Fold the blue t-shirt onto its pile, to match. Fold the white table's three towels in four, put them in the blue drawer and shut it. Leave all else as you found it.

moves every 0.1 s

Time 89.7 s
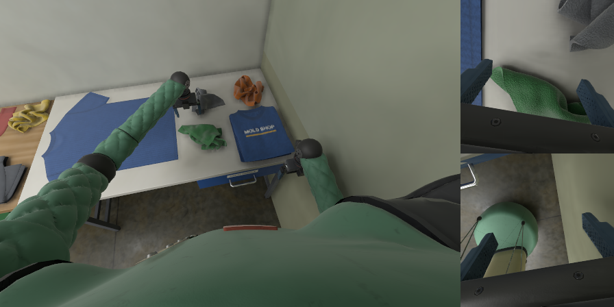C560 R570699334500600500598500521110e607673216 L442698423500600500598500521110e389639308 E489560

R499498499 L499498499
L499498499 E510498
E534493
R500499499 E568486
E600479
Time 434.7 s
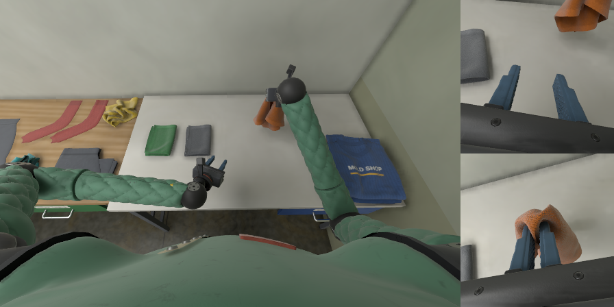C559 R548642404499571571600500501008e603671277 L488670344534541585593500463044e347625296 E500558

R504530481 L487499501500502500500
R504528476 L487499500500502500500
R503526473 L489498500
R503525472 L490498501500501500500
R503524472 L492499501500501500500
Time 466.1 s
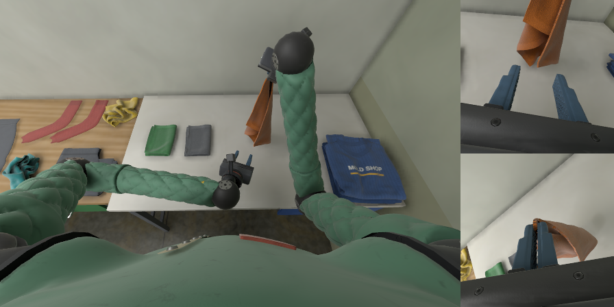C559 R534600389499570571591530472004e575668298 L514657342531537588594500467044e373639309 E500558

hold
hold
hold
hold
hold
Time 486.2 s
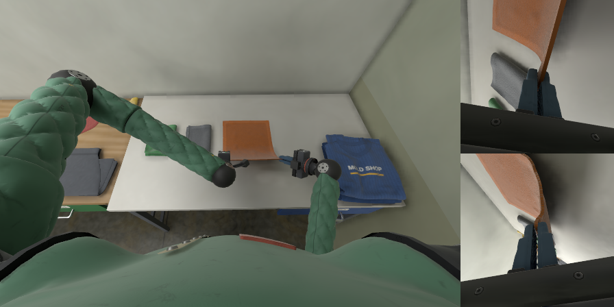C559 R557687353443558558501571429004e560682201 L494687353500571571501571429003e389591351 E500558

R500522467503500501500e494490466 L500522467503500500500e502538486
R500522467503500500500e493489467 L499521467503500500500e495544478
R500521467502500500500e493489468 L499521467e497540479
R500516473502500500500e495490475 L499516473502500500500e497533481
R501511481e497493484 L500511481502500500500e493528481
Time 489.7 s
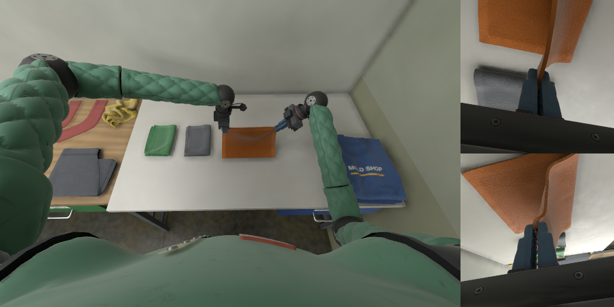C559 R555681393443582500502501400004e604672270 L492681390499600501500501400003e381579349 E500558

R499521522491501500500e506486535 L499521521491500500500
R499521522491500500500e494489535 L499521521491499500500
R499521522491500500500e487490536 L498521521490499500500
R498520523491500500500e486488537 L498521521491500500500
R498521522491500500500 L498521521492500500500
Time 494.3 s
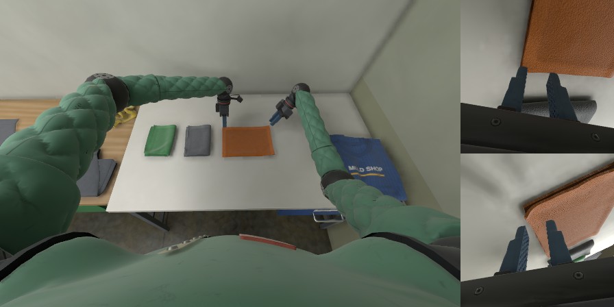C559 R557702421446581478503475403024e597656306 L491702418500596473503473404027e406594353 E500558

R509486498511491493506 L501485502504492502503
R508489493510490492500 L503489500503491503500
R508490491510489491500 L503490500503491503505
R508491489511489491500 L505491499503491503500
R508491488511489491500 L505491499503491503500e512497504
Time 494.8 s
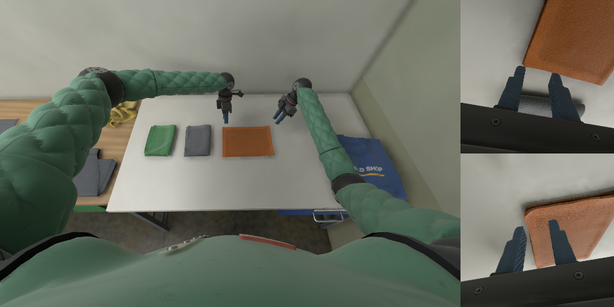C559 R562697419462591486519493402030e606656301 L493696419499598479519480404032e404591354 E500558

R507492486510489491500 L507492499503491503500
R506492485510490492503 L508492500503491503500
R506493484510490492500 L509493499502491503500
R506494483510489491503 L509492500502491503503
R506494483510489491500 L510494499503491503500
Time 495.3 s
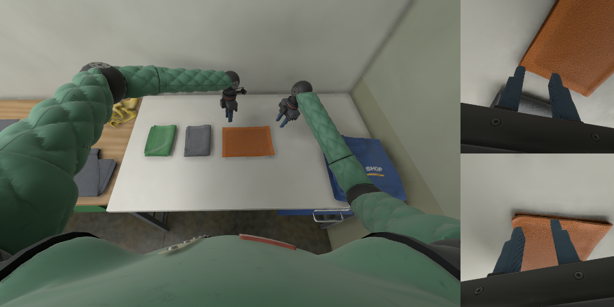C559 R565694412478598498537507408034e617657292 L497693420496598483536485408035e407588356 E500558

R506495483511489491500 L510495499503491503500
R504495483511489491500 L511495499503491503500
R504495483510489491500 L511495499503491503500
R503496483510490492500 L512496499503491503500
R503496484510490492503e519495488 L512497499503491503503e522501504
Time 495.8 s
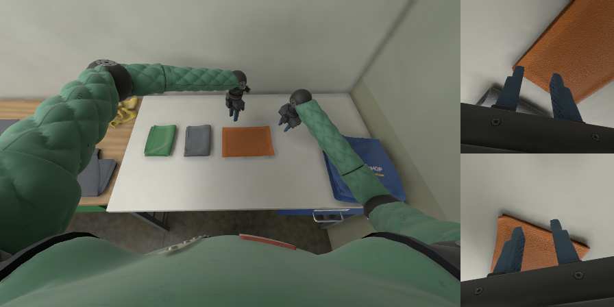C559 R568692403493599515557517419034e628656282 L504692420493599487552493415035e412587358 E500558

R502496485510490491500 L513497499503491503500e522501504
R502496486510489491504 L513497499503491503504e522503503
R501498487510489492500 L513497499502490502500e522505502
R500498487509488493500 L514498499502489502500
R498498488507488495500 L516499498503487502500
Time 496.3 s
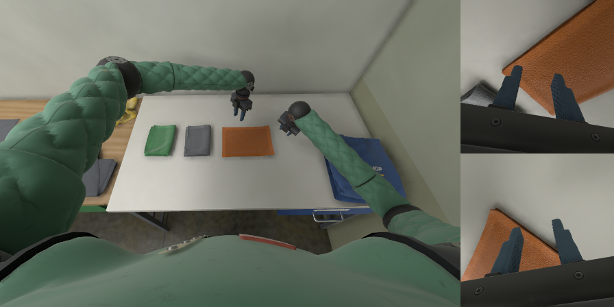C559 R569691397502595532574520436038e638652274 L511691420490599490566499425039e419586360 E500558

R496500488505487496500 L518501498503484502500
R494502489504487497500 L520502498502483502500
R492503489504487497504 L522503498502483502504
R490504489504486496500 L524504497502483502500e533509499
R489505489504486496505 L525505496502484501500e535510499
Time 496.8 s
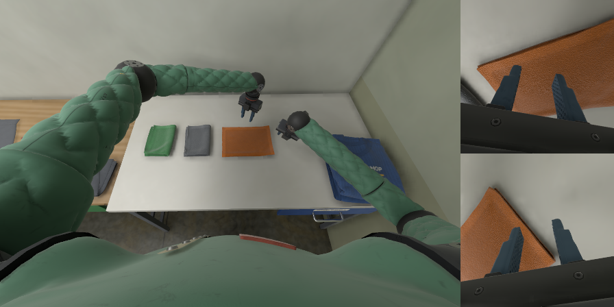C559 R566693391500592540588519457040e644649269 L522693420489599491586505449043e430589360 E500558

R488507489504487497500 L528506496502483501500e537512497
R486507489504487497500 L529507496502483502500e540514495
R484508489504486497500 L531508497502483502500e544514494
R484509490505486497500 L532509497503483502503
R484511490505487497500 L532510496503483502500
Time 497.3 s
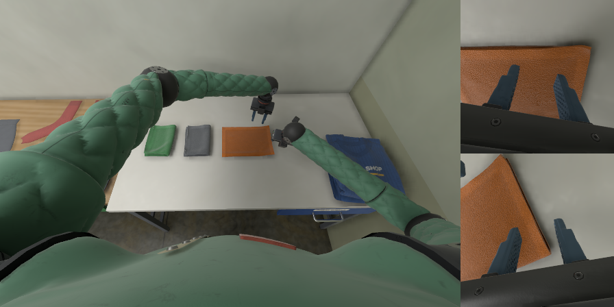C559 R559698386494588547597516482043e647648267 L538698419488599491597509477046e446594359 E500558

R482511489504487497503 L533510495502483502500
R484509491503488497500 L529508496502485501500
R487507493503491498500 L522507497502489501500
R492504496502495498500 L511503498502494500500
L504500498501498500500
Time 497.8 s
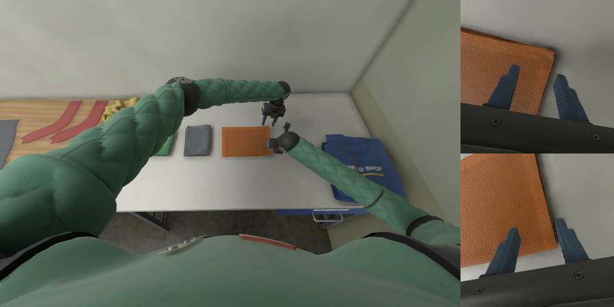C559 R552703383489586550599512500046e646648265 L551703418488599491599512500046e461599355 E500558

L499498499
R499498498
hold
hold
hold
hold
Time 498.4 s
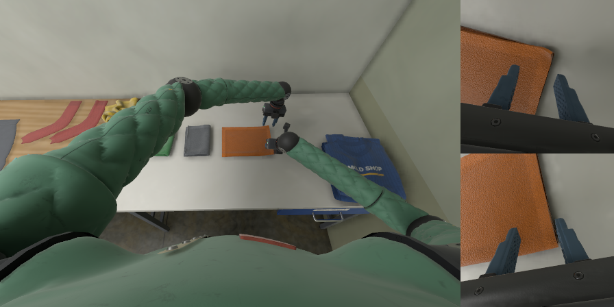C559 R552703382490586550599512500046e647648265 L552703418488599491599512501046e461599355 E500558

R499503499 L499503499
R499507499500500500497 L499508499500500500497
R500513498 L499514499e521509490
R500515497500499501500 L499516498
R500514497 L500514499
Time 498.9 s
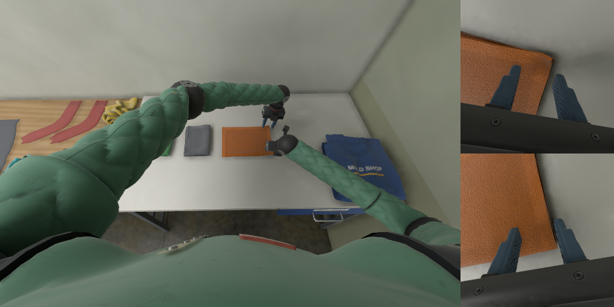C559 R552708382489586550599512501043e646649264 L552708418488599491599512501043e465601353 E500558

R500510498500500500500 L500510498
L499504499
R499500499
L498498499
hold
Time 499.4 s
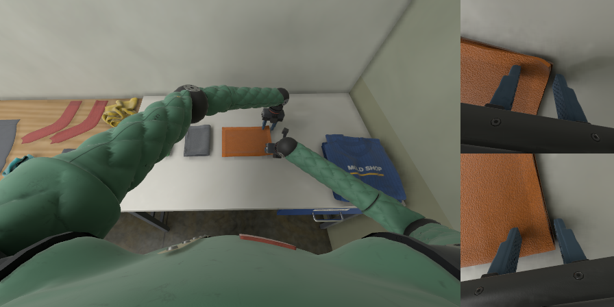C559 R553711382489586550599513501043e645650263 L552712418488599491599512501043e466603352 E500558

hold
R499499500 L499499498
R499500500 L499500498
R499500500 L499501498
R499500500 L498501499
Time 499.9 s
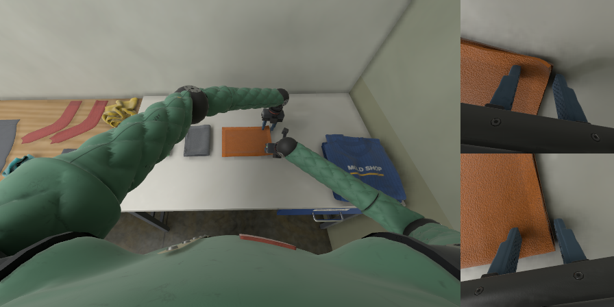C559 R553712382489586550599513501043e645650264 L552713418488599491599512501043e466604352 E500558

R499500500 L498501498
R499500500 L499500498
R499501500 L499500498
R499501500500500500493 L498500499500500500494
R498500500 L498500498
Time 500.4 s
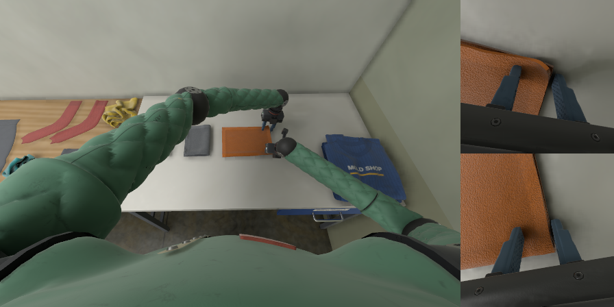C559 R552713383489586550599513501037e644650264 L551714418488599491599512501037e467605352 E500558

R497499500500500500490 L497499498500500499489
R496499500500500500490 L496500498
R496500500500500500496 L495500499500500500490
R496500499 L495500499500499500490
R496500499500500499492 L496500499500499500497
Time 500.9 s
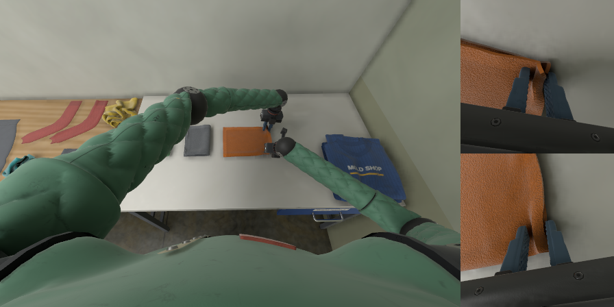C559 R551713383488586550599513501016e644651265 L550714418488599491599512501018e466605352 E500558

R496500499 L495500499
R496501499500500500495 L495501499501500500491
R496500499 L495500499501500500491
R496501499500500500494 L495500499500500499496
R496501499500500499494 L495500499
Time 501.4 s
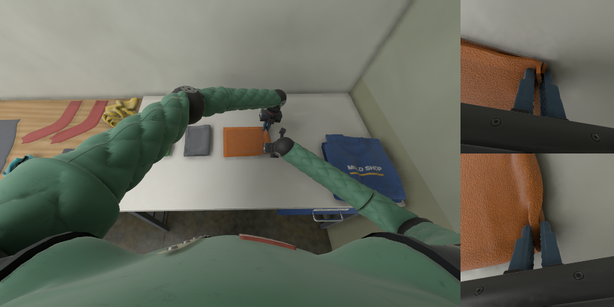C559 R550713384488586550599513501010e642652265 L549713418488599491599512501009e464605353 E500558

R496501499500500499495 L495501499500500500495
R496501499500500500495 L495501499500500500495
R496501499499500500495 L495500498
hold
R498501498
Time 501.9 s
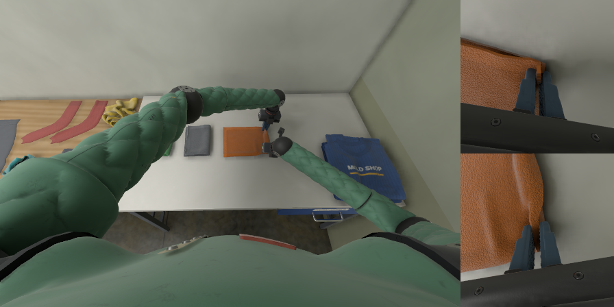C559 R549712384489586550599512501009e641653266 L548713418488599491599512501007e462605353 E500558

hold
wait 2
R497497498 L496496499
R494492498500500499500 L493490499
R491486499500500498500 L490483499500500499500
R489482498500500498500 L488479498500500498500
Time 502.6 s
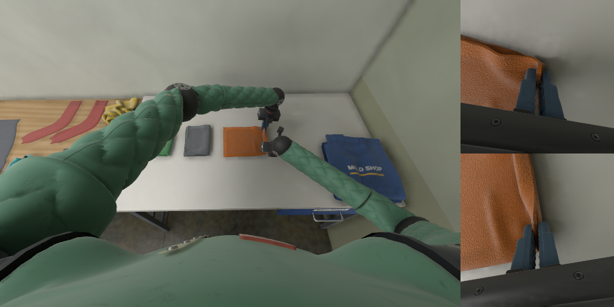C559 R547710383489586550599512501006e640653266 L546711418488599491599512501006e457603354 E500558

R486479498500500498500 L487477498
R485478497500499498500 L485476499500500498500
R485480498500499497500 L485478498500501497500e482491505
R484481498500500495500 L484480498500500495500e479492505
R482483498500500494500 L482482499500500495500
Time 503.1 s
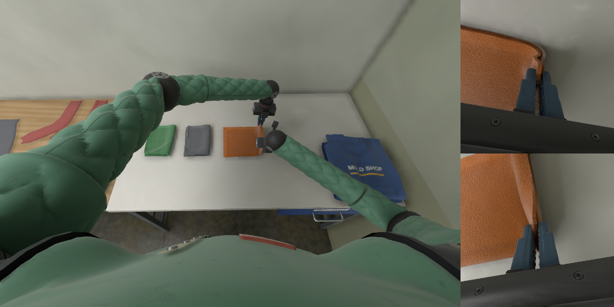C559 R540700383494586550600506501006e637654271 L539699417494599491600506501006e443596358 E500558

R481484498500500495500 L481484499500500495500
R480484498500500495500 L480484498500500495500
R480486497500500495500 L480485498500500495500
R478487497500500494500e480504520 L478486498500500495500
R479488497500500495500e481503520 L479488498500500495500
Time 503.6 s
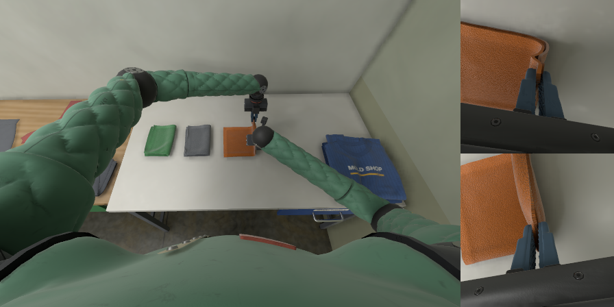C559 R530693382502587550600497501006e629657278 L529692416502600492600498501006e426593358 E500558

R482490498500500496500 L482490499500500496500
R487493498500500497500 L487493498500500497500
L493495499500500498500
R498498498500500499500
R500499498
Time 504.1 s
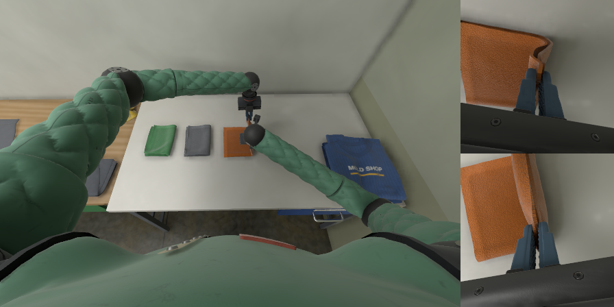C559 R525690381505586550600493501006e625658282 L524690416507599492600493501006e418593357 E500558

hold
hold
hold
hold
hold
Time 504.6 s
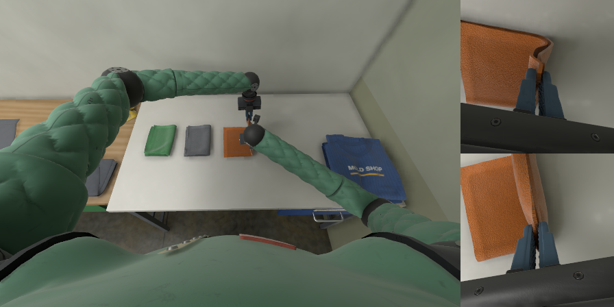C559 R525690381505586550600493501006e624658282 L524690416507599491600493501006e418593357 E500558

R494500498500500497500 L495500499500500498500
R488502498500500495500 L489502498500500496500
R481505498500500493500 L482505498500500493500e482510493
R477507498500500491500 L477507499500500491500e476512490
R476508498500500489500 L476509499500500489500e474515488
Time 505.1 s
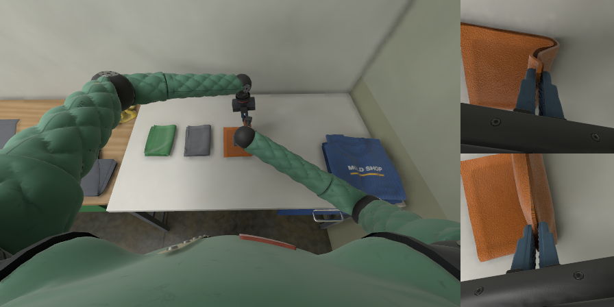C559 R518692381513585550599485501006e617661286 L518692416515598491599485500006e409595355 E500558

R476509498500501489500 L476511498500500489500
R477511497500501490500 L477511498500500490500
R479511497499500490500 L479512498500500490500
R481512497499500490500 L480512499500499490500
R480513498500500490500 L480515498500499490500
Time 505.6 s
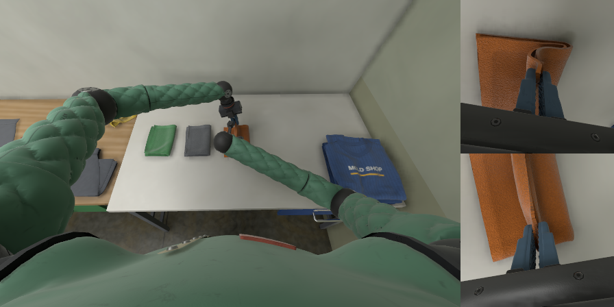C559 R508699380529582550594467501006e602664293 L507699415533594491594467501006e395603347 E500558

R481514498500500490500e472501515 L482515499501500490500
R483514498500500491500e474500515 L482516498501500491500
R487512498500500493500 L486513499500500493500
R491509497500500495500 L491509499500500495500
R496504498500500497500 L497504499500500497500
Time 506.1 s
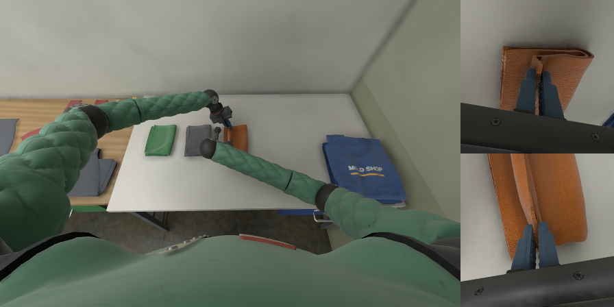C559 R500706380540577550588453501006e592664297 L499707415546588491589454501006e388611339 E500558

L500500499
hold
hold
R501498499500500500511 L501498499501500500510
hold
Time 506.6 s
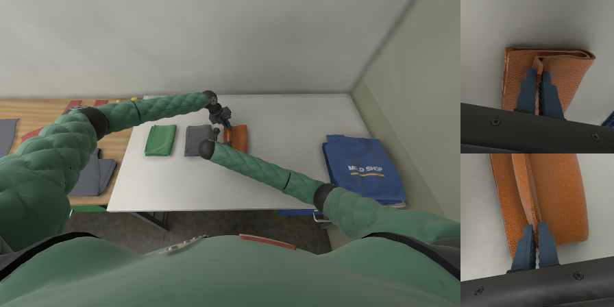C559 R499706380541576550588453501006e591665298 L498707415547588491588453501006e387612339 E500558

hold
L501499499
hold
hold
hold
hold
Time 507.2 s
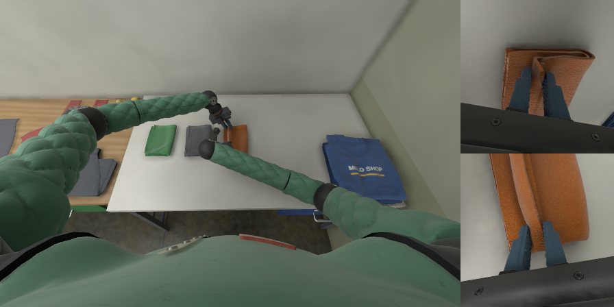C559 R499706380541576550588453501017e591665298 L499707415547588492588453500016e387612338 E500558

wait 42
R501499499500500500513 L501498499500500500513
hold
hold
hold
hold
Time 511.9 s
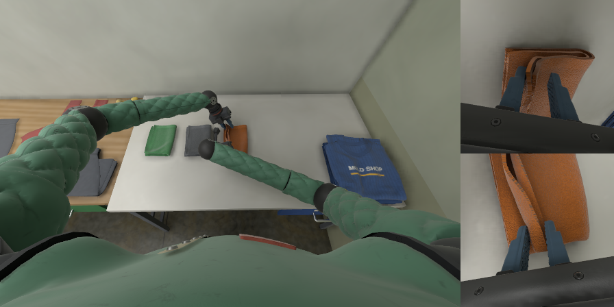C559 R499706380541576550588452501029e591665298 L499707415547588492588453500029e387612338 E500558

hold
hold
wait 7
R502499499 L502498499
L503498499
R502499499
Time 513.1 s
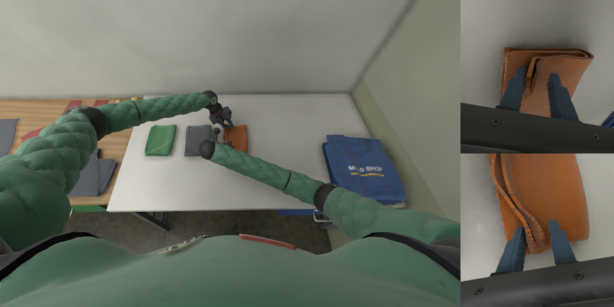C559 R500707380541576550588452501030e591665297 L499707415547588492588453500029e387612339 E500558

hold
hold
R497498499500500504500 L496499498500500503500e508496506
R493498499500500508500 L492499498500500507500
R488499499500500512500 L488498499500500512500
R485500498500500515500 L486499498500500516500
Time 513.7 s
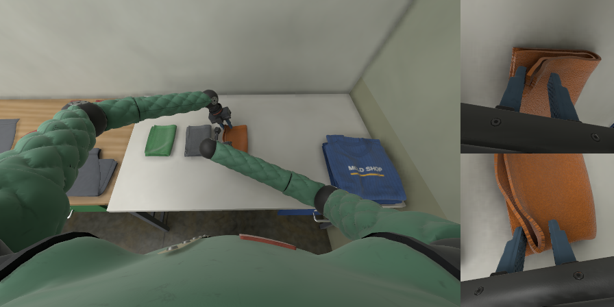C559 R497707380533580550592461501030e591666295 L496708415539592491592461501029e387608341 E500558

R484500499501500517500 L484499499500500518500
R485500499501500518500 L484500499500500517500
R486501499500500518500e503505490 L485501499500500517500
R487500499500500517500e503504492 L487501498500500517500
R488497499500500513500 L489495499500500514500
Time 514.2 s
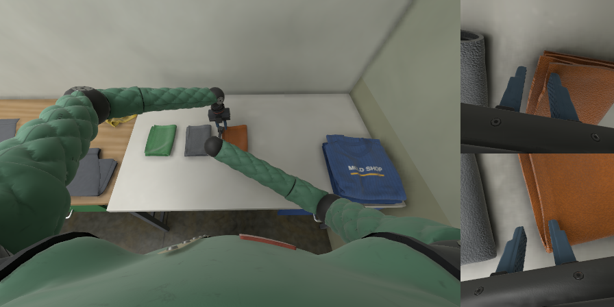C559 R488707380507586550600491500030e593669288 L488708415509599491600491501029e393600347 E500558

R490491499500500509500 L490489499500500510500
R492483499501499505500 L493482499500500505500e505488507
R495479499 L495477498
R499477498500500500500 L495474499
R501475496 L496474498500500500503
